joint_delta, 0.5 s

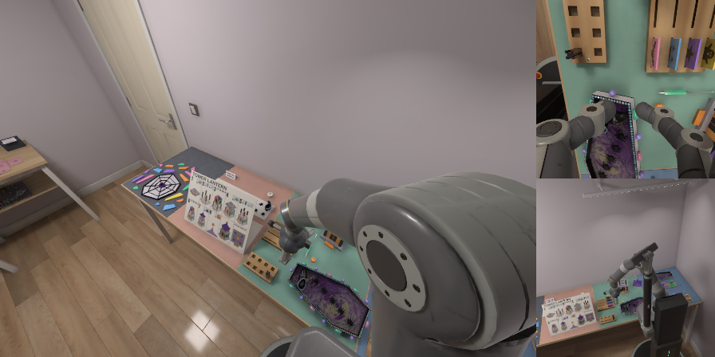R joints -60 17 -12 127 -9 39 40, 349 314 165, 6 0 -100, 100 -4 6, 23, tips 0 -24 176, 30 124 158, 0 22 178, -30 125 157. Torso joints 814. Base. Head 33 42. Camera 10 203 868, 62 41 -66, 55 -83 0

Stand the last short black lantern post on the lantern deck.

R387565524514538414621501t500499500i500502499m500500500r500500500 B500500500
